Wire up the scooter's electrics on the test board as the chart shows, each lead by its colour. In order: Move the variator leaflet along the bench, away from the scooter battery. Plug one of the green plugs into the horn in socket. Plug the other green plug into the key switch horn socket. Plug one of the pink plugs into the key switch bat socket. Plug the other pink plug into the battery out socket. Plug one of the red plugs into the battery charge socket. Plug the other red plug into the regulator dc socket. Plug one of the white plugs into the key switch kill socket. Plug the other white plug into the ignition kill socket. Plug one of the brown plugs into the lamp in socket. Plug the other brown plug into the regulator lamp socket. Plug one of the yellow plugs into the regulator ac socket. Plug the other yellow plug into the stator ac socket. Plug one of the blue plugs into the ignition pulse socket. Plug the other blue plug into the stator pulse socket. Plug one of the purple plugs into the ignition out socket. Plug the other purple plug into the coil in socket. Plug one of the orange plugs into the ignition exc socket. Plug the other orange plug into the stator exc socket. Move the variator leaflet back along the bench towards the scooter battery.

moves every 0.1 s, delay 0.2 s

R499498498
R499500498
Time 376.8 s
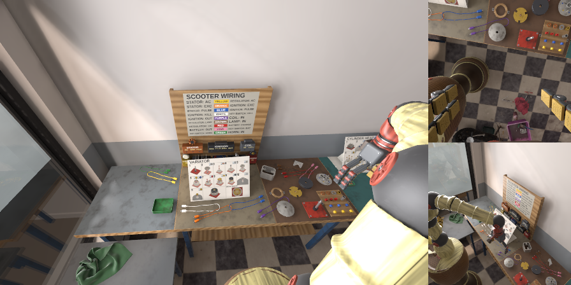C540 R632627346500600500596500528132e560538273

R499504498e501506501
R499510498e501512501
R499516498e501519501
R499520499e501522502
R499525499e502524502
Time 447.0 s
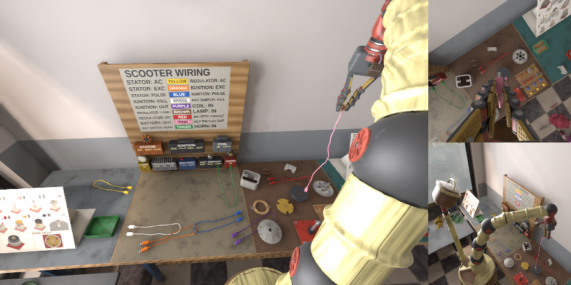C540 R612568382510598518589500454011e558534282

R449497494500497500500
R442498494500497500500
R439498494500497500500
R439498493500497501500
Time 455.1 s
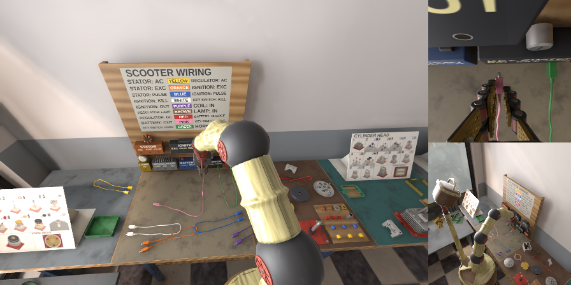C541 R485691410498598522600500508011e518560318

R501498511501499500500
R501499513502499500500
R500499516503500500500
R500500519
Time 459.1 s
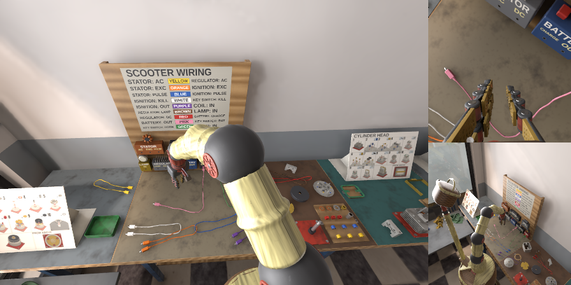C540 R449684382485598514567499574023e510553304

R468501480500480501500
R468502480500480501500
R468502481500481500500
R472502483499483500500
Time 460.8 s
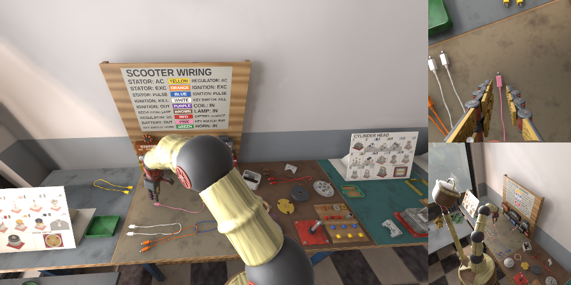C540 R426692368480598504521500598023e498560305

R502533499
R502525499
R502518499
R501511499
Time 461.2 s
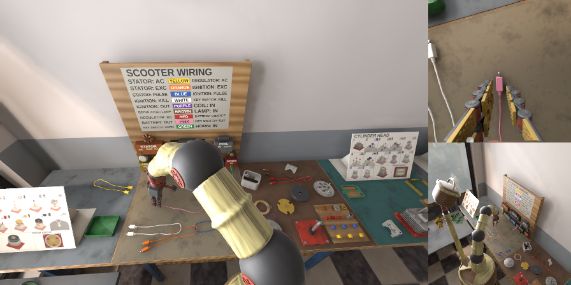C540 R427707368481598503516500599023e494567309

R501506499
R501502499
R501503499
hold
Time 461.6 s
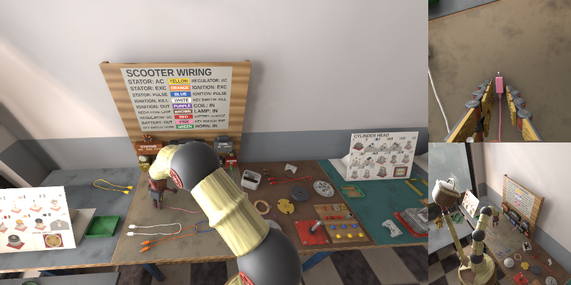C540 R426709368480598503516500599023e492569311

R501503499500500501477
hold
hold
R501503499501500500500
hold
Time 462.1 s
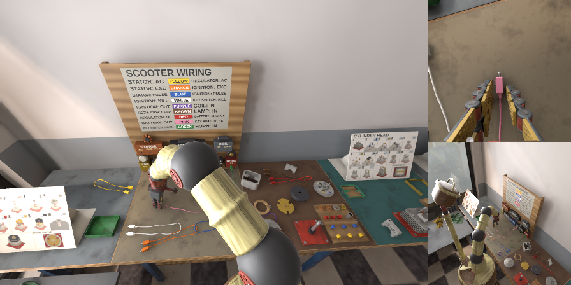C540 R426709368480598503516501599023e492569311

hold
hold
hold
hold
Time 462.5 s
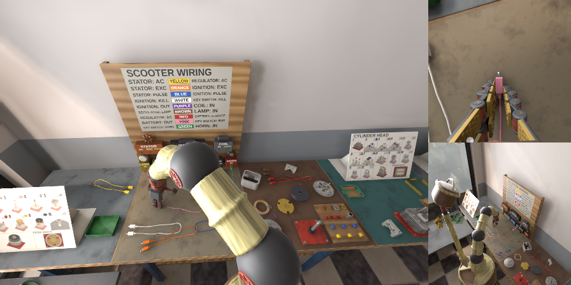C540 R426709368480598503516501599012e492569311

hold
hold
hold
hold
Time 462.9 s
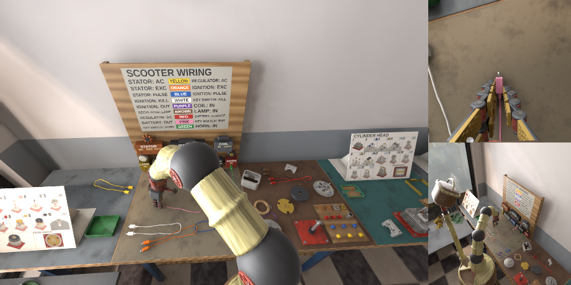C540 R426709368480598503516501599012e492569311

hold
R502498500
R502493500
R502482500
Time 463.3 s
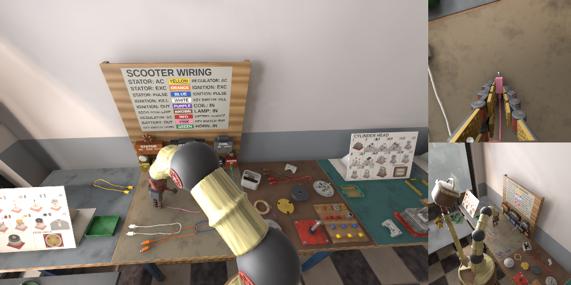C540 R427709368480598503516500599011e493569311

R501469499
R502459499500501500500
R505457500500503500500
R508461504500506500500
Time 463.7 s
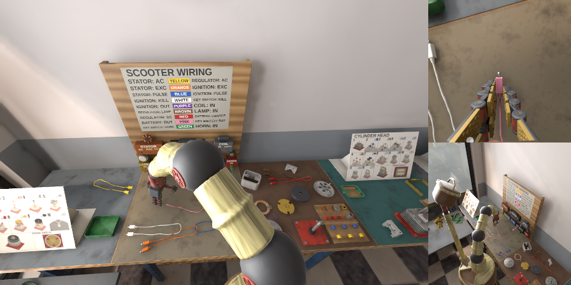C540 R427700368480598504516500599011e496564307

R512470508500510500500
R517482510499514500500
R520490512500518500500
R523495513500520500500
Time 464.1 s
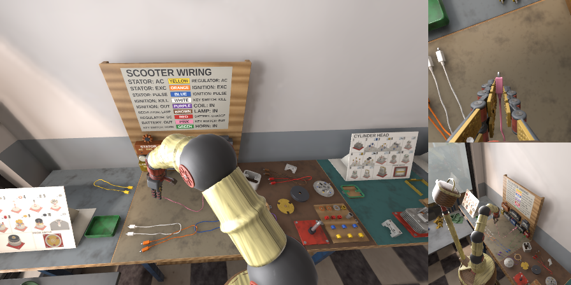C540 R431688371480598506529500596011e501558304

R523497513500520500500
R523497514500520500500
R523498514501520500500
R523498513501520500500
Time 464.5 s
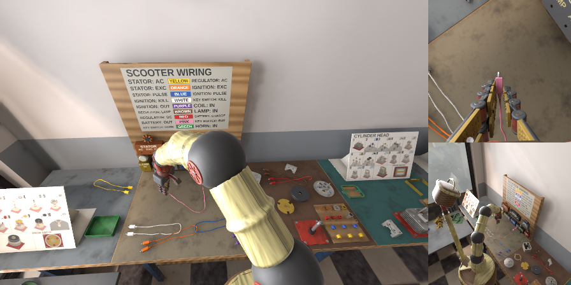C540 R440687376482598511554500584011e505556304

R523497513501520500500
R523497513500520500500
R523497513500520500500
R524497513500520500500
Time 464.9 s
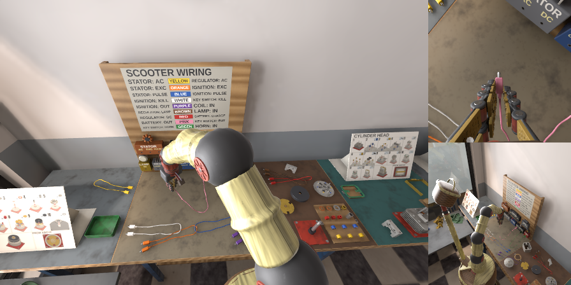C540 R448686382486598516575500566011e508555304

R524497514501520500500
R523498513501520499500
R523498513501520499500
R523497513500520500500
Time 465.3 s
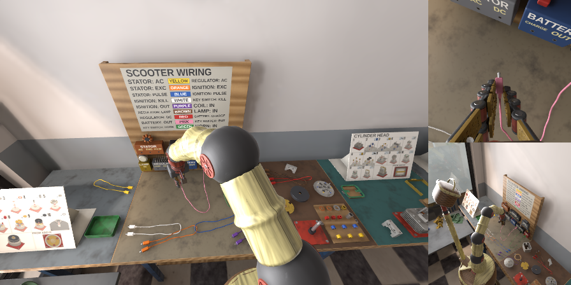C540 R457686388490598520590500543011e511555305

R523497514500520500500
R521499515500518500500
R517501517501515499500
R512504519501510500500
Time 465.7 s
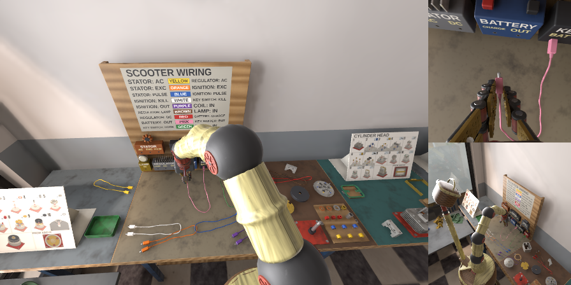C540 R465686394496598521599500517011e512555308

R507507521501507500500
R503508522
R501508519500501500500
R501505514
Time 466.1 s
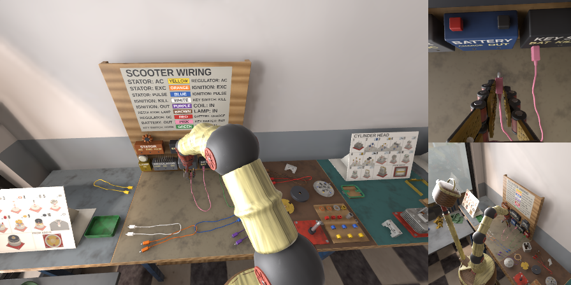C540 R468689402499598522600500506011e511559313

R501503508
R501499504
hold
hold
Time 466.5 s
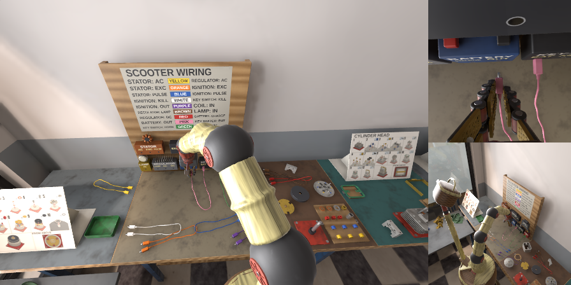C541 R468691406499598522600500506011e511562316

R501499499
hold
hold
R501498503500499500500
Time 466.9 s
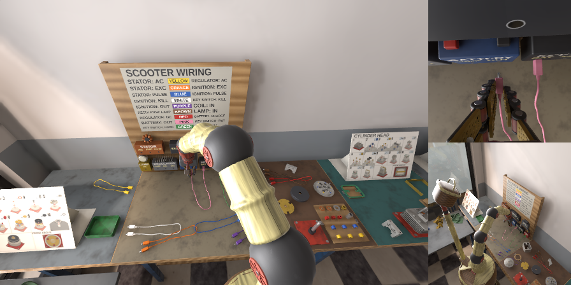C541 R468691406499598522600500506011e510562317

R501498507500498500500
R501498510
R501499510
R501499510501499500500
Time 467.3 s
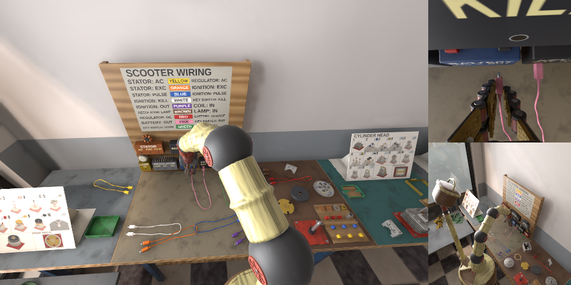C540 R468691409498598522600500508011e510563318

R501498511
R500497513502500500500
R500498516503500501500
R500499519504500501500
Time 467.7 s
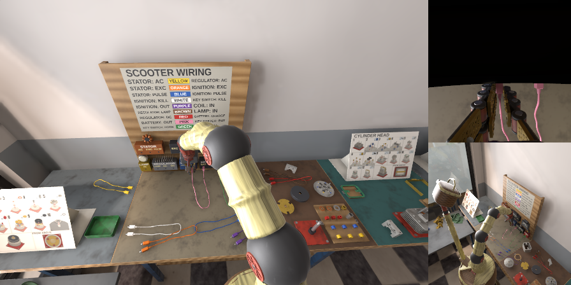C540 R468691413499598522600499509011e510565321

R500499520504500501500
R499499518
R499499516
R500498507503500501500
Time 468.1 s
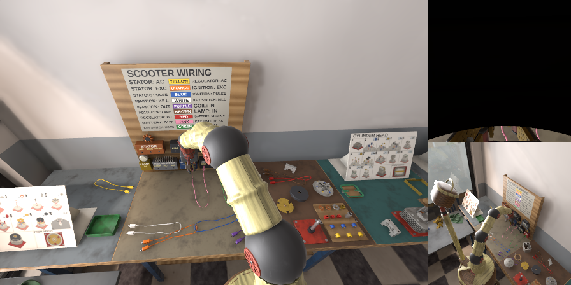C540 R467691417499598521600499509011e509568326

R501498498502500501500
R501498496501500501500
hold
hold
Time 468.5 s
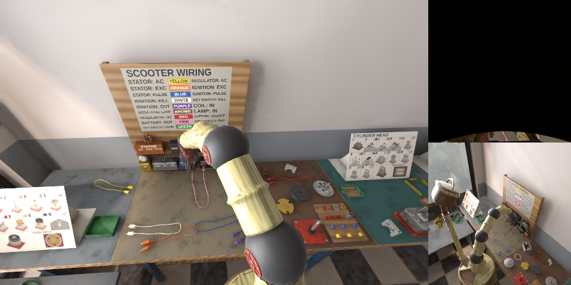C540 R468691414498598522600500509011e510566322

R501497500
R501497503500500500512
hold
R501498503
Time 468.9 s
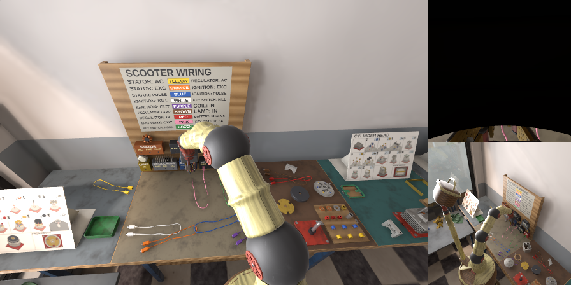C540 R468691414498598521600500509011e510566321

hold
hold
Re496499504
R501498499
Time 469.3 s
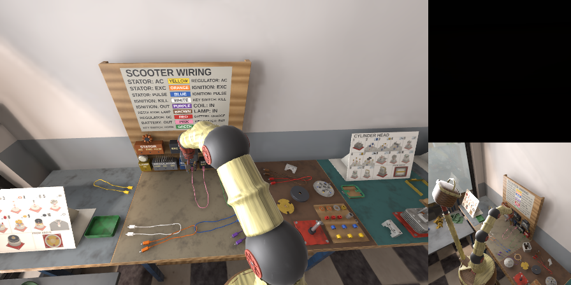C540 R468691415498598521600500509023e510566322

R501496498
R501492495
R502486488
R504481481
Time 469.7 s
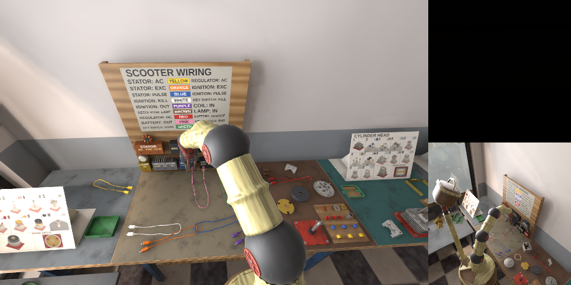C541 R468690414498598522600500509023e510565321

R508478476501498500500
R515478474500496500500
R525483477500492500500
R535489484499488500500
